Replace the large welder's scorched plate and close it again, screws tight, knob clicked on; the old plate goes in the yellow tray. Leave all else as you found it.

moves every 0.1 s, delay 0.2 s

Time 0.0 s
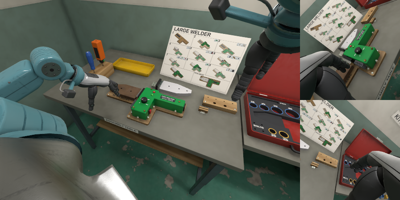C545 R553549312500600500572500570096t515488623i521606624m504606625e582510239 L454596346500600500428500430096t515512623i521394624m504394625e384567284 E546545

hold
E490503
E465510
E433519
E409526
E403528
E419523
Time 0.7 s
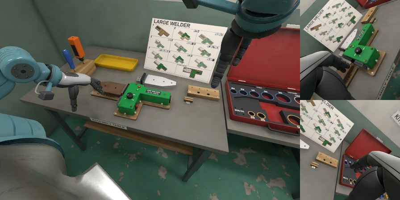C549 R533548323500600500554500584096t515488623i521606624m504606625e578509259 L428595333500600500447500416096t515512623i521394624m504394625e375566257 E532549

E450515
hold
hold
hold
hold
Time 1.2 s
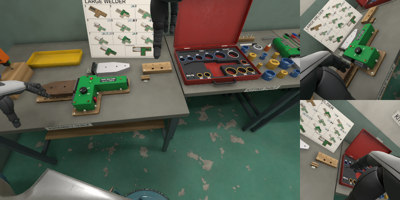C554 R506546329500600500528500596096t515488623i521606624m504606625e568508281 L403594310500600500472500404096t515512623i521394624m504394625e373564222 E516553

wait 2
B501501501
B504506506
B509516515
B515527525
B520537535
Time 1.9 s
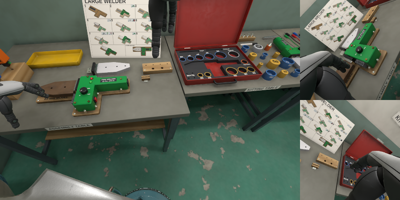C554 R506546330500600500528500596096t515488623i521606624m504606625e567508281 L403593310500600500473500404096t515512623i521394624m504394625e372564222 E516553

B524545542
B527550547
B528554550
B529556552
B528555551
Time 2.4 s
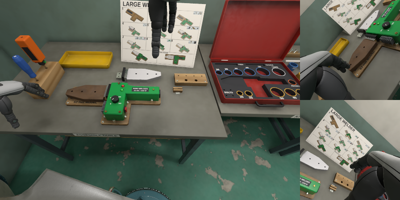C554 R506546329500600500528500596096t515488623i521606624m504606625e567508281 L403594310500600500473500404096t515512623i521394624m504394625e373564221 E516553

B527551548
B524545543
B521538537
B516530529
B511520519
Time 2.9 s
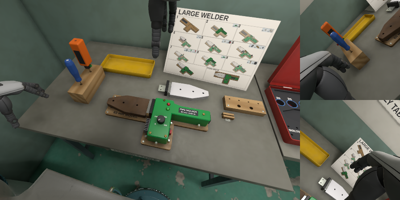C554 R506546329500600500528500596096t515488623i521606624m504606625e568508281 L403594310500600500473500404096t515512623i521394624m504394625e373564221 E516553

B505509509
hold
hold
hold
hold
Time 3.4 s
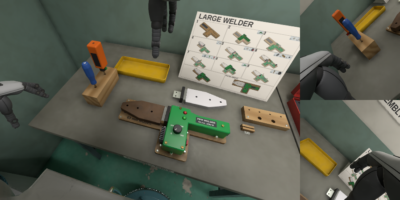C554 R506546329500600500528500596096t515488623i521606624m504606625e567508281 L403593310500600500473500404096t515512623i521394624m504394625e372564221 E516553

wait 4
Li501500500m501500500
Li502500500m502500500
Li502500500
hold
hold
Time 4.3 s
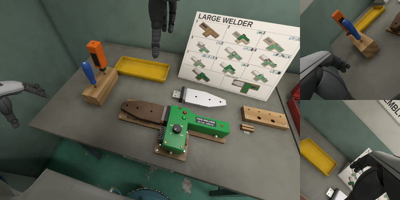C554 R506546329500600500528500596096t515488623i521606624m504606625e568508281 L403594310500600500473500404096t515512623i523394624m506394625e373564221 E516553

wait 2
Rt502501500i500501500
Rt524515503i501509496m500505499
Rt552545494i502520490m500517497
Rt557573475i505535476m500530490
Rt529589456i505532475m500537481
Rt494574458i503518483m500528481
Rt479544474m500514488
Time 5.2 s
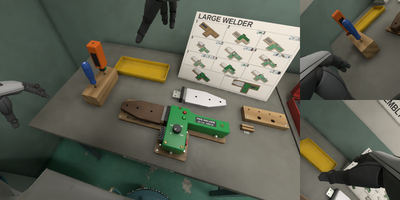C554 R506546329500600500528500596065t580558601i525637604m504637616e567508281 L403594310500600500473500404096t515512623i523394624m506394625e373564221 E516553

Rt484517492i500501499
Rt491503501i501497503m500487510
Rt492493510i502487511m501439522
Rt486486515i503481515m501398493
Rt479481514i502480514m501409450
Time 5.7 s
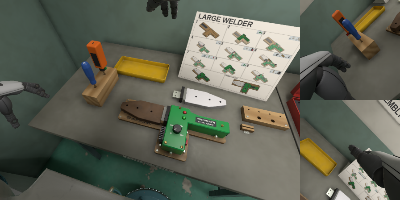C554 R506546329500600500528500596019t557599580i527636605m504630618e567508281 L403594310500600500473500404096t515512623i523394624m506394625e373564221 E516553

Rt481485510i501485509
Rt487493502i500489505
Ri500492503
Rt498497500i500495502m500501494
hold
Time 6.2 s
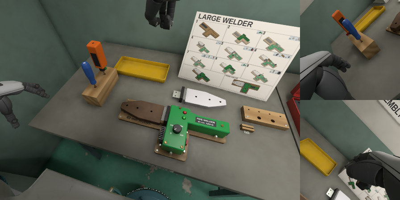C554 R506546329500600500528500596000t533581594i529612620m505539569e568508281 L403594310500600500473500404096t515512623i523394624m506394625e373564221 E516553

L501501500
Rt500499500 L503502501500500498500
L505504502499499497500e501507503
L507507502499499496500e503512504
L511509503499499495500e504515505
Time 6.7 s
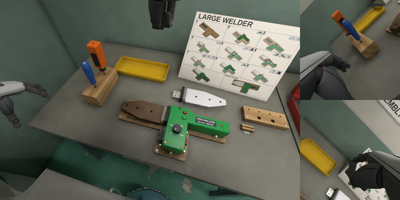C554 R506546329500600500528500596000t533578595i529610621m505540564e568508281 L404595310502600499473500404096t515512623i523394624m506394625e373565222 E516553

L514510504498498493500e504516507
L518511505498498492500e505518509
L521512506498499491500e507521511
L526512508498500490500e509524514
L530512509497500489500e510525517
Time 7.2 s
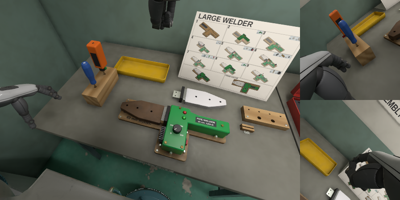C554 R506546329500600500528500596000t533578594i529610621m505540564e568508281 L413600312515599496476500403096t515512623i523394624m506394625e376575226 E516553

L534511509497500489500e511524520
L539509510497501489500e513525523
L544507511497503489500e515526527
L547505511497504489500e517525530
L550503510497505490500e518523532
